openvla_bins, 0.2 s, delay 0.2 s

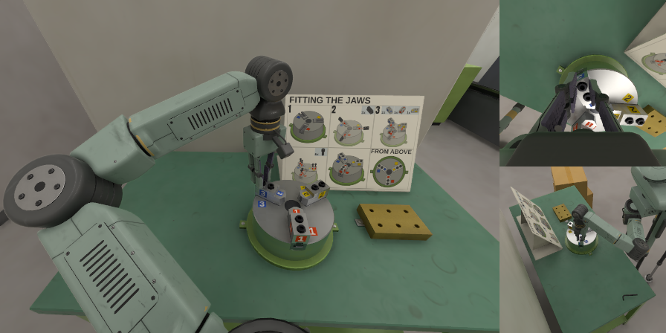R 33 28 504, 0 78 63, 85 -33 41, 21. Base. Camera 485, 0 -78 -63

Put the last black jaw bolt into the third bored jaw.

128 122 124 128 128 128 44 128 128 128
